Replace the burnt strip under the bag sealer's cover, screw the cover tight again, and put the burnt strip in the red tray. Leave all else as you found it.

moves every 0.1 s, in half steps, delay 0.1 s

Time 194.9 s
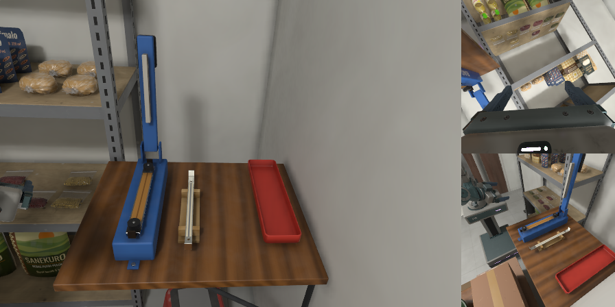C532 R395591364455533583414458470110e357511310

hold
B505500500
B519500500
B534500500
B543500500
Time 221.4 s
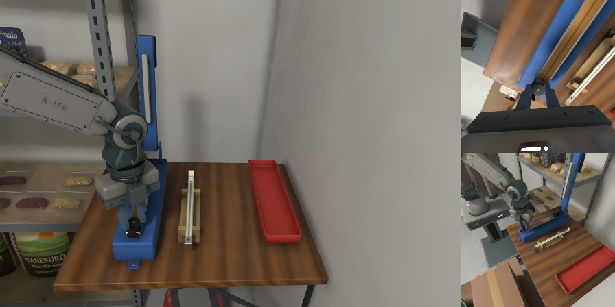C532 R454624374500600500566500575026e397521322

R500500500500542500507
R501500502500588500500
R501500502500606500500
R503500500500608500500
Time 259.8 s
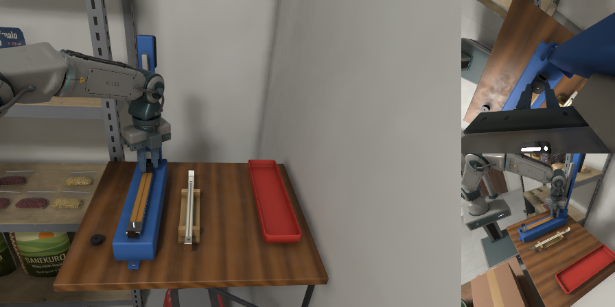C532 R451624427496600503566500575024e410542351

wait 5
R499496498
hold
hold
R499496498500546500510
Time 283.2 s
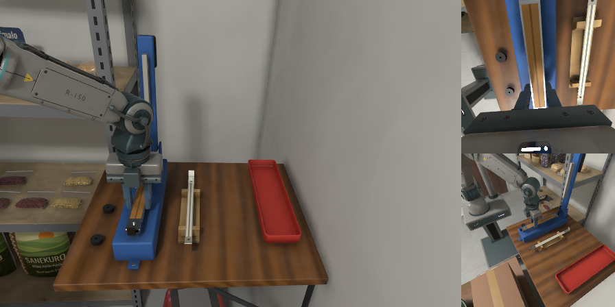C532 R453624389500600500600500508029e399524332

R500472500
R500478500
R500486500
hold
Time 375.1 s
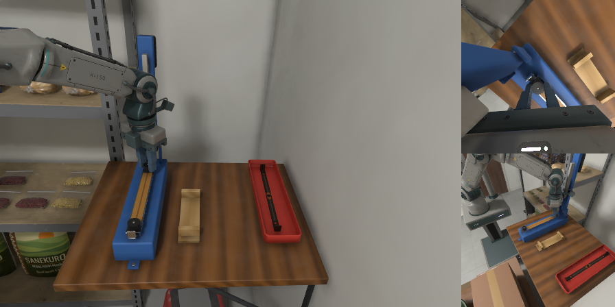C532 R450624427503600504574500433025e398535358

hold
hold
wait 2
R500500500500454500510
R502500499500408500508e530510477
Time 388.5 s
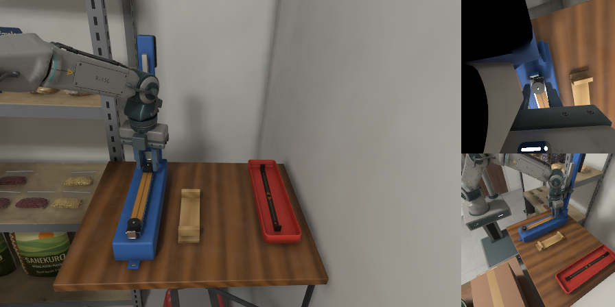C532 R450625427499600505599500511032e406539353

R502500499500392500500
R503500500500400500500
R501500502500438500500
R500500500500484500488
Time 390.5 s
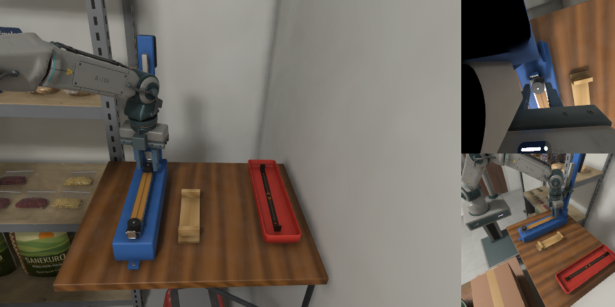C532 R450625427499600505599500510032e405538353

R501498502500392500500e534524485
R501498502500398500500
R502500499500436500500
R500500500500486500488
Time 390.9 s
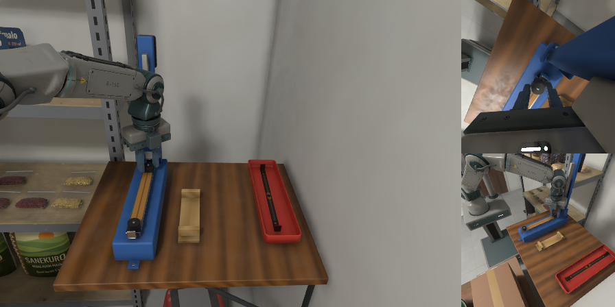C532 R450625427496600503565500576032e411543351

R499500498500544500500
R499500498500588500500
R499500498500606500500
R499500498500608500492
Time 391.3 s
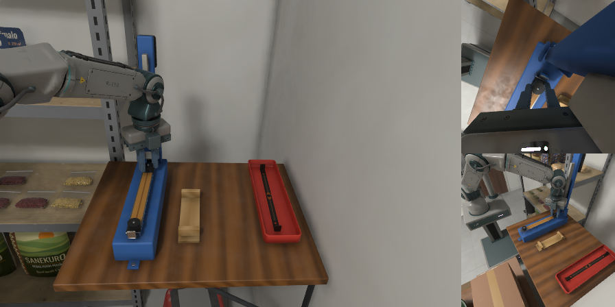C532 R450625427498600505590500544026e407540352

R497500500500608500500
R497500500500608500500
R497500500497608500500
R497500500498600501500
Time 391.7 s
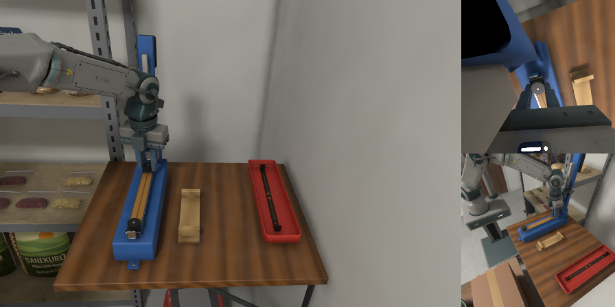C532 R450625427502600505590500455026e401536356

R497500500500564500500
R499500498500516500510
R499500498500458500507
R502500499500412500500
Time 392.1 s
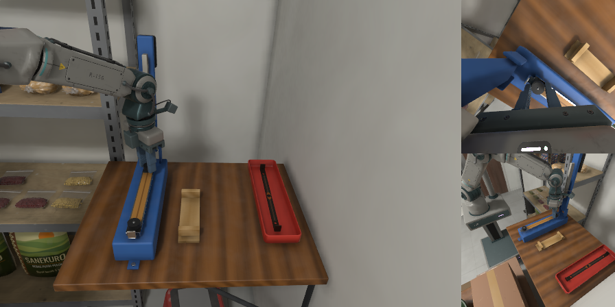C532 R450625427503600504578500437034e399536357

R502500499500394500500
R503500500500392500500
R503500500500392500500
R503498500500390500500
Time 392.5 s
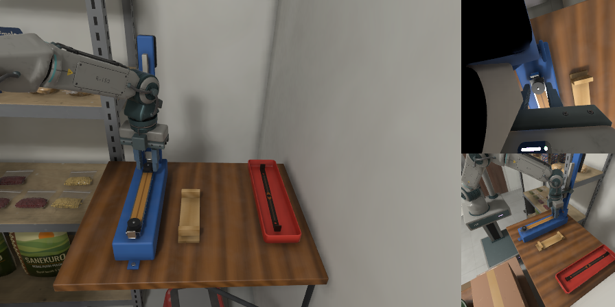C532 R450625427499600505599500510033e406539353

R502500499501390502500
R501500502503400500500
R501500502502438499500
R500498500500486500488
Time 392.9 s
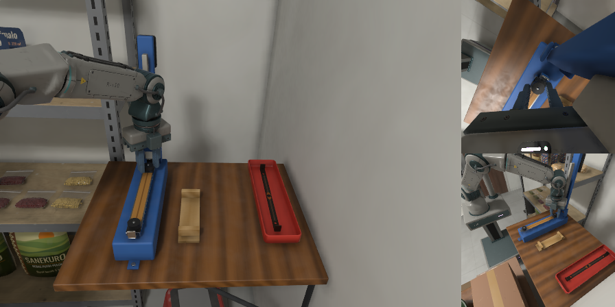C532 R451625427496600504565500576033e411542351

R499500498500542500500
R499502498500586500500
R499502498498606501500
R497502500498610501500
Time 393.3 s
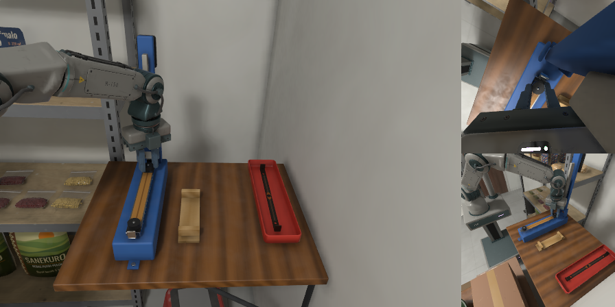C532 R450625427498600505589500545026e407539352

R497502500499608498492
R497502500499608498500
R497502500498608501500
R497502500498602501500
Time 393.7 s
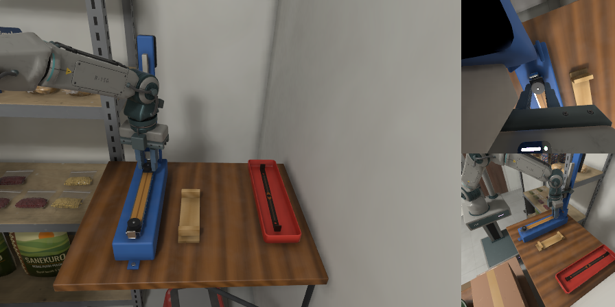C532 R450625427502600505594500465026e400536356

R497502500498564501500
hold
hold
hold
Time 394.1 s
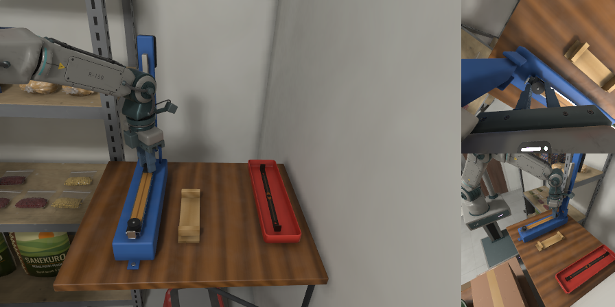C532 R450625427504600504573500432026e398535358

R499502498500454500510
R500502500500408500507
R502500499500390500500
R503498500500390500500
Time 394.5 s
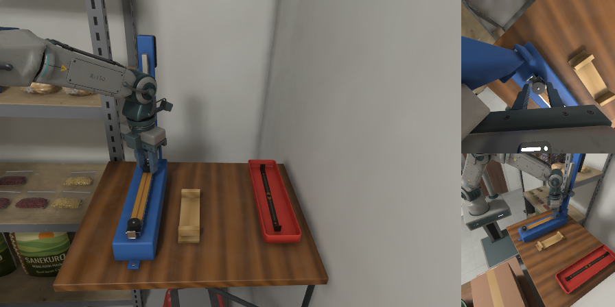C532 R450625427502600505595500470033e402537355

R502500499500392500500e537520479
R503500500500392500500
R504498499500392500500
R501498502500400500500
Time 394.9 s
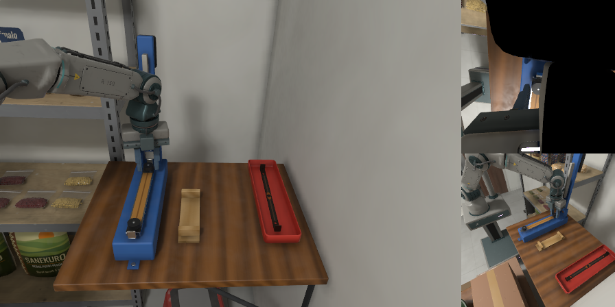C532 R450625427498600504587500549033e409541351

R500500500501438502500
R500500500501484502488
R500500500500542500500
R499500498499586498500
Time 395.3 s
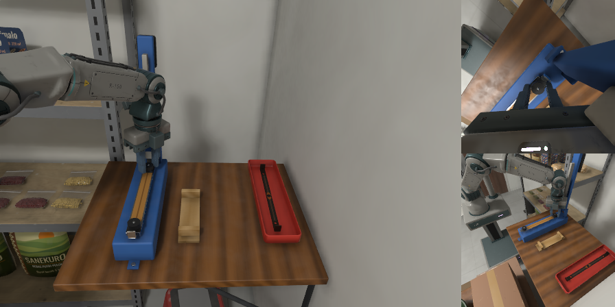C532 R450625427496600504573500569026e410542351

R497500500499606498500
R497500500500608500500
R497500500500608500492
R497500500500604500500
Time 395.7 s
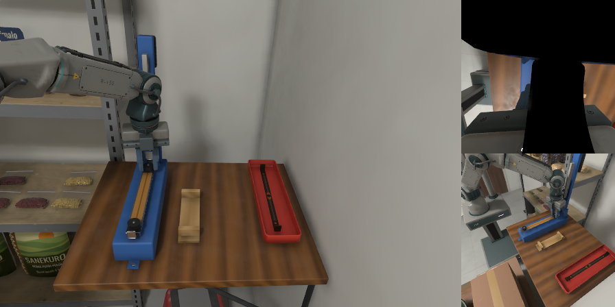C532 R450625427500600505600500506026e404538354

R497500500500588500500
R498500501500568500500
R498500501498552501500
R499500498498538501500
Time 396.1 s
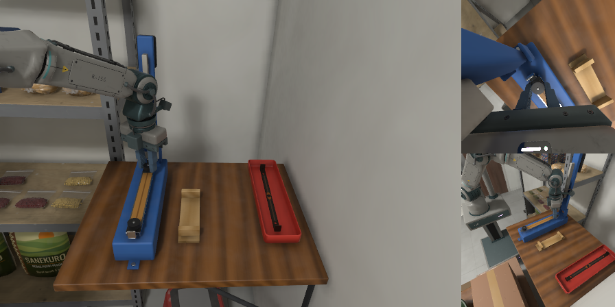C532 R450625427503600505585500448025e400536357

R499500498500526500504
R499500498500520500500
hold
R499500498500504500500
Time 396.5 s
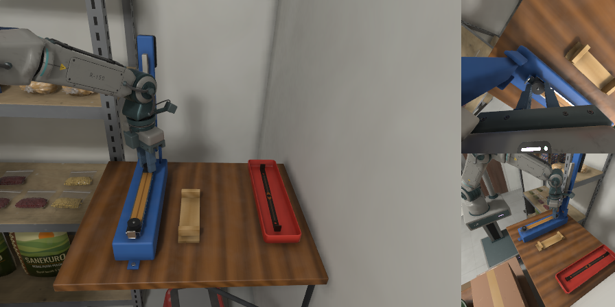C532 R450625427504600504574500433024e399536358

hold
hold
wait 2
R499500498500462500510
R499500498500422500508
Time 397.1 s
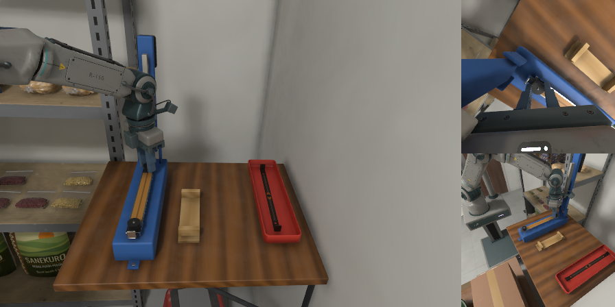C532 R450625427504600504576500435029e399536357

R503500498500408500500
R504500499500408500500
R503500500500408500500
R500498500500414500500
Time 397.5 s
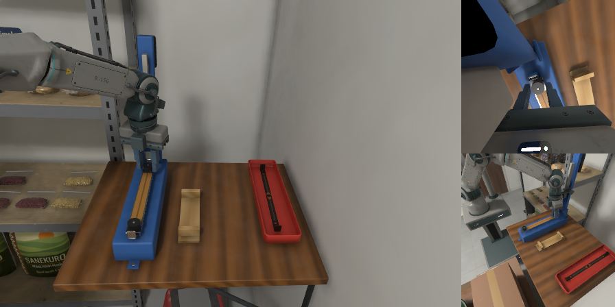C532 R450625427500600505600500498032e405538353

R500498500500448500500
R500500500500486500488
R500500500500528500500
R499500498500558500500
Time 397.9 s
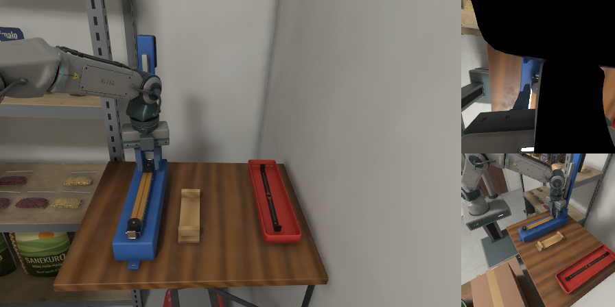C532 R450625427499600505596500526026e406539353

R497500500500566500500
R498500501500562500500
R498500501500550500494
R499500498500538500500
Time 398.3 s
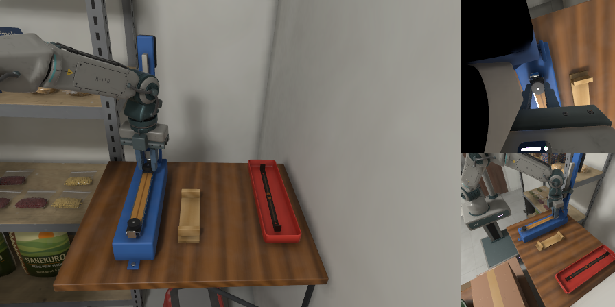C532 R450625427501600505597500477024e402537355

R500500500500528500500
R500500500500522500500
hold
hold
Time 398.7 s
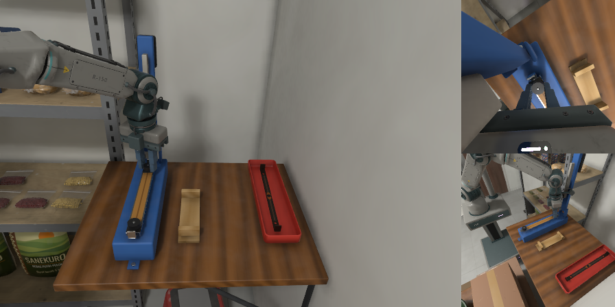C532 R450625427502600505593500463024e401536356

R500500500500504500510
hold
hold
hold
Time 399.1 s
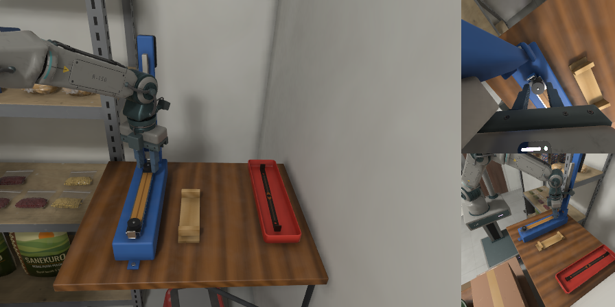C532 R450625427502600505592500462034e401536356

R499498498
R499484498
R499470496
R499462478
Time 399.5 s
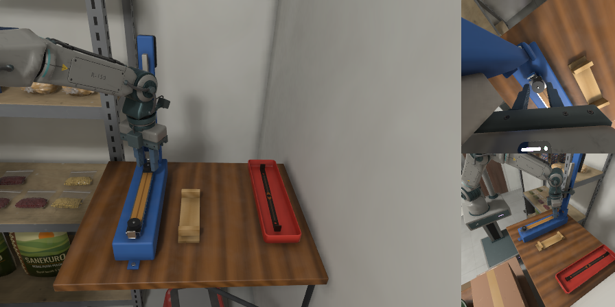C532 R450622427502600505592500462034e400535355

R497460457500500500513
R492456436503500498500
R482450426507500492529
R473442425509500488500
